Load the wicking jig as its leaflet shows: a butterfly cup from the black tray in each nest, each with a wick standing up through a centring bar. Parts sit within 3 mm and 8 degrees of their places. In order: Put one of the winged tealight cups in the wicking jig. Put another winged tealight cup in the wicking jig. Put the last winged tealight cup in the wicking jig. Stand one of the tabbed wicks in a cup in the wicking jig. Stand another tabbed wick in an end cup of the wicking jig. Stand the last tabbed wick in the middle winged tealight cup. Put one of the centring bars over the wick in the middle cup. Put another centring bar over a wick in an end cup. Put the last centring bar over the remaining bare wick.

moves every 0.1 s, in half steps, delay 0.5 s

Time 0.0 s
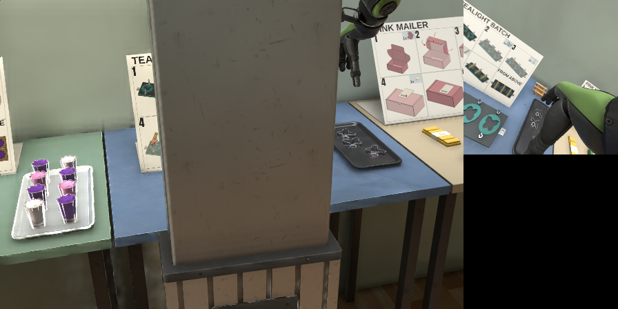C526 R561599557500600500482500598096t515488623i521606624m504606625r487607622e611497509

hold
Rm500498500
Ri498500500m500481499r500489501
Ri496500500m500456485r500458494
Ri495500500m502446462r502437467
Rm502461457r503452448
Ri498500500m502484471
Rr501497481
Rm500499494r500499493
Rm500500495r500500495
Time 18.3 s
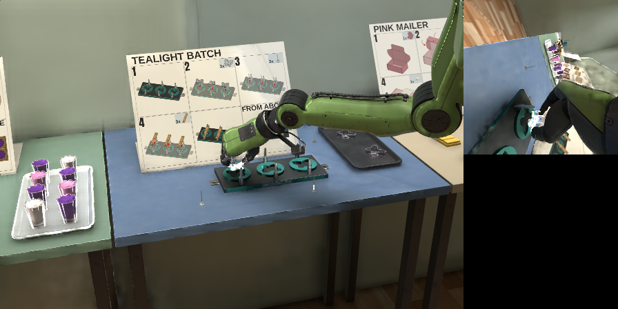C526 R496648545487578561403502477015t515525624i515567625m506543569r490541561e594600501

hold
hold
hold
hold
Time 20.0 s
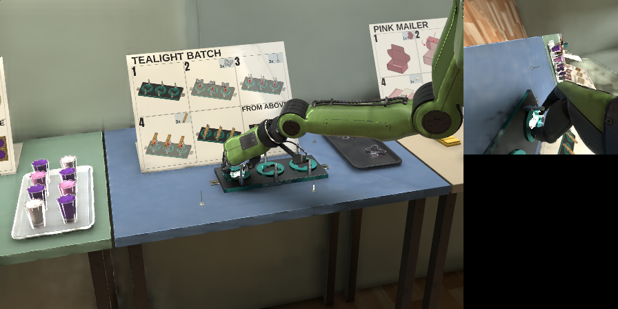C526 R496653544486578561403501476015t515525624i515567625m506543569r490541561e594600500

Rt500498500i500502500m500500501
Rt500497500i500503500
Rt500496500i500504500
Ri500505500m500500502r500499502
Ri500505500r500499503
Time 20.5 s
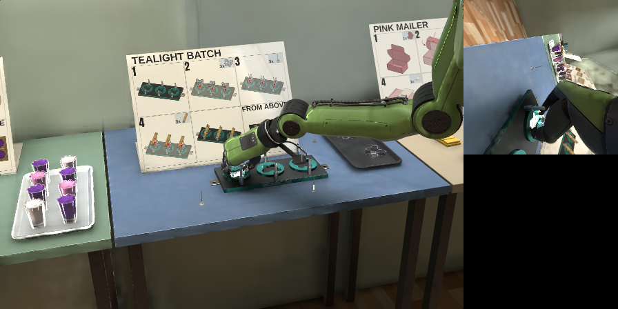C526 R496653544486578561403501476016t515524624i515567625m506543568r490541561e594600500

Ri500503500m500500504r500499504
Ri500501500
hold
hold
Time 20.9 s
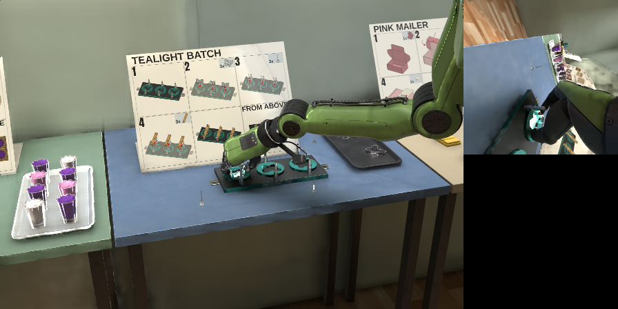C526 R496653544485578561403501476022t515520624i515571625m506543569r490541561e594600500

R500490500
R500482500
R501474502499502503500
R505472504496506505500
R515464510493510508500
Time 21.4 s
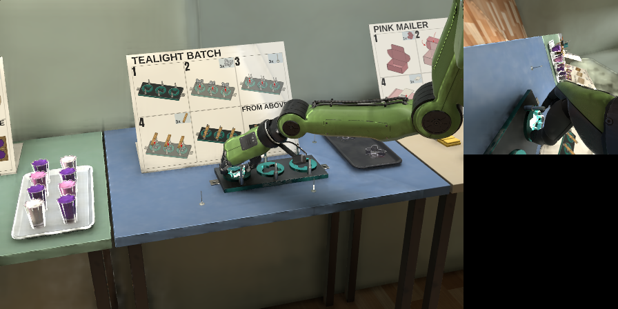C526 R496653544485578561403501476025t515519624i515575625m506543574r490540566e594600500

R530456515491514512500
R556458521485522511500
R578466526480528509500
R593480532480530505500
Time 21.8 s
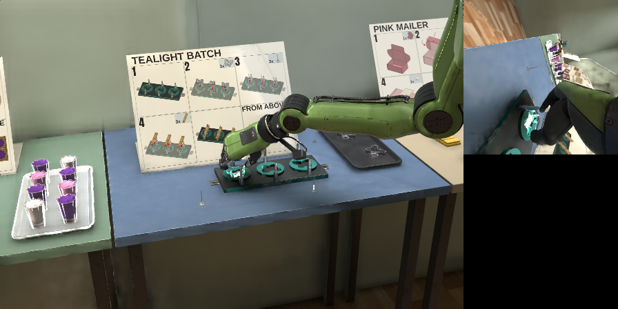C526 R496649544485578561403499477025t515519624i515575625m506543574r490540566e595600500

R596490534479530503500
R596496534480532502500
R595498535480534502500
R592498534480534502500
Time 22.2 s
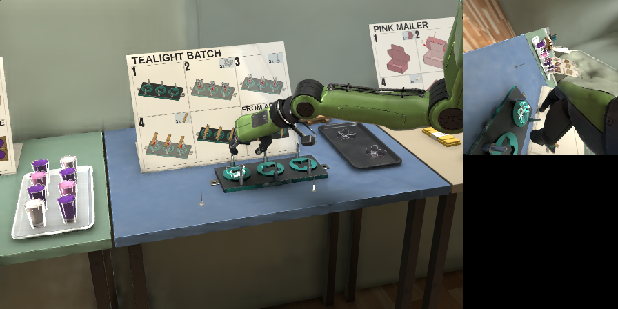C526 R507640548488583555401490493025t515519624i515575625m506543574r490540566e607599506

R589498534482534501500
R586498533484536500500
R586498533484536500500
R587498530486536499500
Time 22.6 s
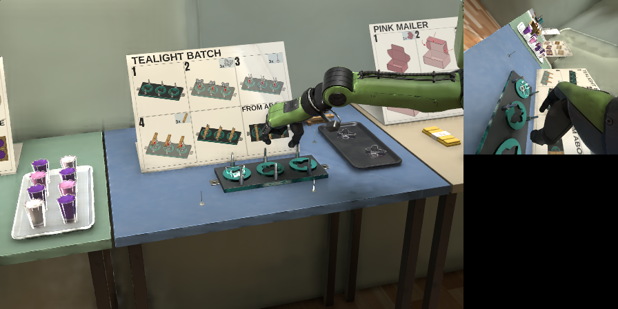C526 R525639553496589545402488514025t515519624i515575625m506543574r490540566e621594514

R587498530487536498500
R585498531488538500500
R581502532491538501500
R576506532491538501500
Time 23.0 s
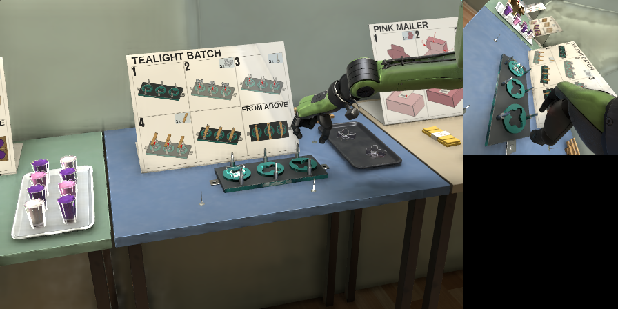C526 R546639561505595532410491542025t515519624i515575625m506543574r490540566e638579529

R571508530492538502500
R564514527492538507500
R557520522492536509500
R549522516490532510500
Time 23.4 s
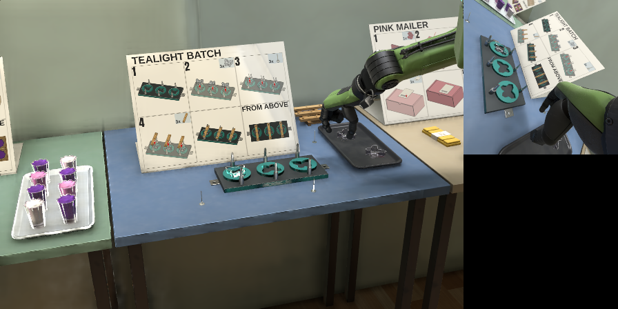C526 R564639567512597521424496565025t515519624i515575625m506543574r490540566e645562540

R540522509492526509500
R530520503493520508500
R523518500494516506500
R513518499496510505500
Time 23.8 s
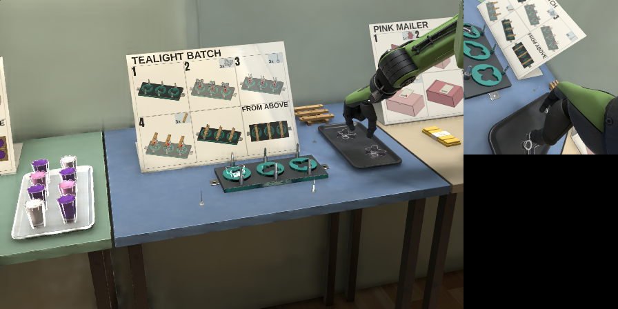C526 R578642572512599512444497583025t515519624i515575625m506543574r490540566e647552546

R504518500498504501500
R500512500
hold
hold
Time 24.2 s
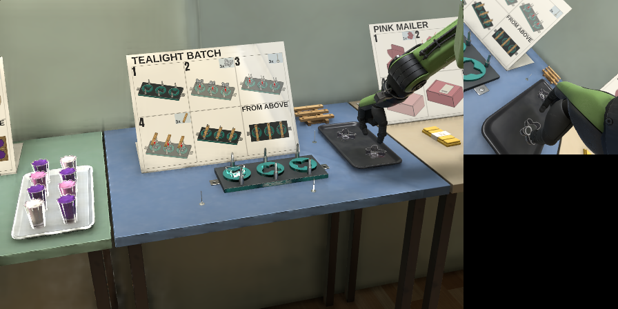C526 R584646573507600505458499591025t515519624i515575625m506543574r490540566e649551545

hold
hold
hold
R497498499
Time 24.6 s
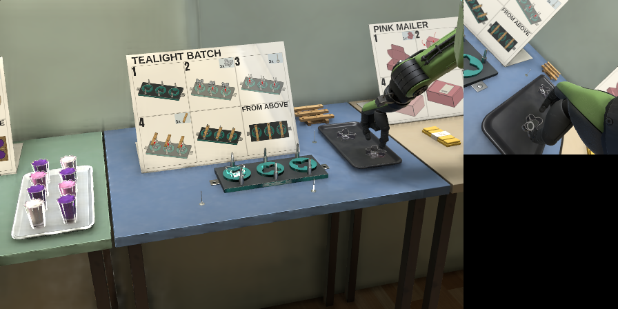C526 R585649573507600504459500591025t515519624i515575625m506543574r490540566e650554543

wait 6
R500510500
R500522500
R500526500498500501500
R500524500
R500518500499500498500
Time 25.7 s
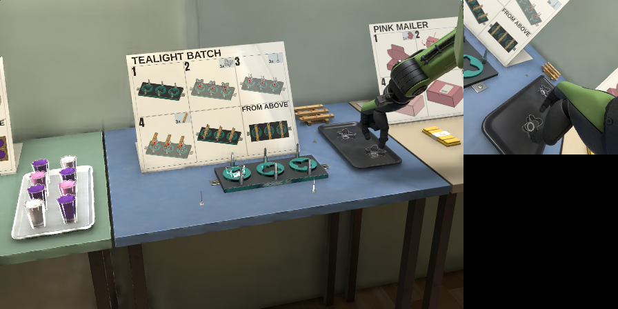C526 R585648573507600504459499591025t515519624i515575625m506543574r490540566e649554543

R499512498
R499506498500500500500
hold
R500500500
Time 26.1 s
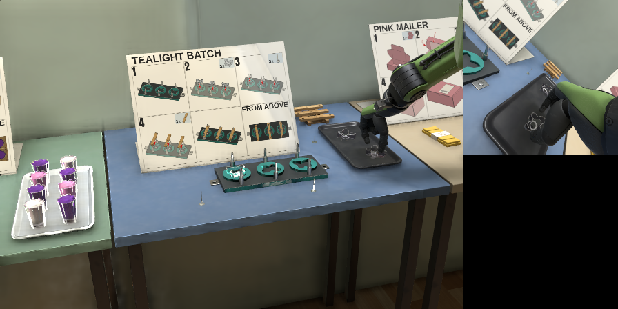C526 R585652573507600503459500591025t515519624i515575625m506543574r490540566e650558539

hold
Rt500505500i500496500
Ri500489500
Rt500505500i500493500
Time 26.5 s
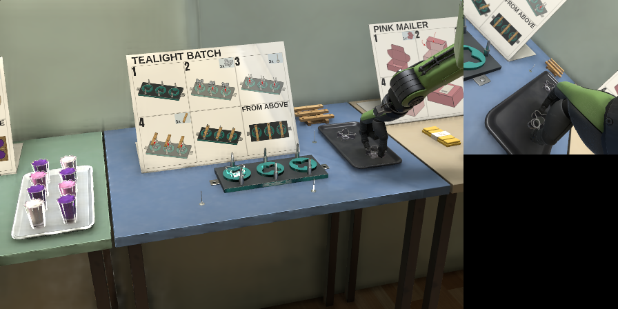C526 R585655573508600502459501591025t515519624i515575625m506543574r490540566e650562537

Rt500504500i500495500
Rt500502499
Rt501504499i501495499m500500498r500501498
Rm500500497r500500497
Rt500505500i500494499m500500497r500500497
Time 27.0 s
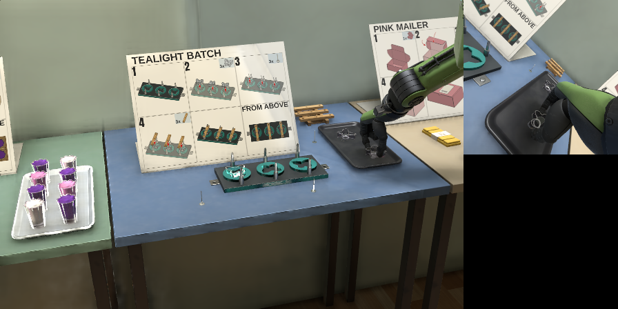C526 R585655573507600502459501591017t515523624i515568626m506543574r490540566e650562537

Rt500505499i500495499m500500497r500501498
Rr500501498
hold
hold
